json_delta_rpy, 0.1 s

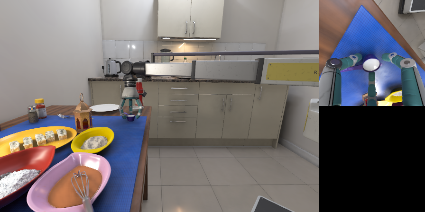R 811 361 31, -18 13 -98, -79 57 22, 54, tips 0 -35 146, 30 18 146, -30 17 146. Camera 158 836 278, 67 -71 -23, -72 -69 2

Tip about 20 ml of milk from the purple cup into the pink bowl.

{"arm": {"grip": 0.32, "thumb": {"thumb_x": 0.0, "thumb_y": 1.4, "thumb_z": -0.6}, "middle": {"middle_x": 1.0, "middle_y": 0.0, "middle_z": -0.6}}}
